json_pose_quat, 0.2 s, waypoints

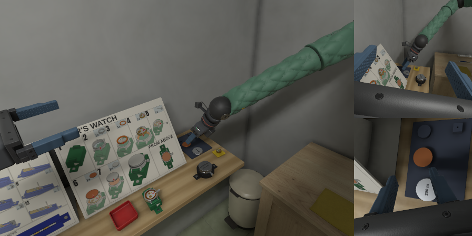R 777 -101 74, 44 39 -81, 44 -88 -18, 50. L 579 289 412, 33 -94 -7, -93 -31 -20, 110. Camera 162 190 588, 81 -30 -51, -41 -91 -11
{"right": {"position": [0.777, -0.101, 0.074], "rotation": [0.154, -0.930, -0.194, -0.270], "gripper": 0.050}, "left": {"position": [0.579, 0.289, 0.412], "rotation": [0.336, 0.550, -0.483, 0.593], "gripper": 0.110}}

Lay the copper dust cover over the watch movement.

{"right": {"position": [0.797, -0.099, 0.065], "rotation": [0.141, -0.906, -0.255, -0.308]}}
